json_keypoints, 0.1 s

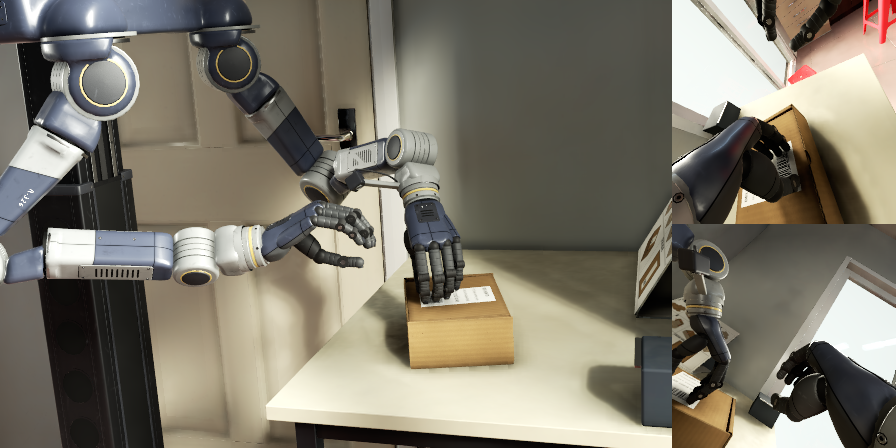R 417 -107 187, 83 23 -50, 48 14 86, 21, tips 15 29 124, 21 65 125, 4 65 126, -13 65 121, -27 67 109. L 470 36 85, 1 0 -100, -45 89 0, 36, tips 16 -21 124, 21 -72 126, 4 -72 125, -12 -73 122, -28 -75 109. Base. Camera 817 -1288 498, -34 92 -21, 94 33 -7
{"right": {"points": [316.4, -134.1, 247.3, 406.6, -109.4, 169.5, 426.4, -103.8, 204.8], "thumb": [15.2, 28.8, 124.3], "index": [21.0, 64.7, 125.2], "middle": [3.6, 64.7, 125.7], "ring": [-12.5, 64.9, 121.5], "little": [-27.3, 67.1, 109.0]}, "left": {"points": [469.0, 35.7, 205.2, 457.3, 60.3, 85.1, 482.3, 10.7, 85.3], "thumb": [16.1, -21.2, 124.5], "index": [21.2, -71.7, 125.6], "middle": [4.1, -71.8, 125.0], "ring": [-12.5, -73.1, 121.6], "little": [-27.6, -75.1, 109.0]}, "base": [0.0, 0.0, 0.000]}

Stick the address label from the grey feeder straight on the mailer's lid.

{"right": {"points": [316.9, -134.1, 247.2, 404.8, -110.0, 165.2, 429.2, -103.1, 208.9], "thumb": [15.2, 19.8, 124.3], "index": [21.0, 73.7, 125.1], "middle": [3.6, 73.7, 124.7], "ring": [-12.5, 73.9, 121.5], "little": [-27.3, 76.1, 109.0]}, "left": {"points": [466.9, 36.5, 217.5, 451.6, 66.9, 97.6, 481.8, 6.7, 97.4], "thumb": [18.1, -12.2, 124.5], "index": [21.2, -81.7, 125.7], "middle": [4.1, -82.8, 126.0], "ring": [-12.5, -80.1, 121.6], "little": [-27.6, -81.2, 109.0]}}
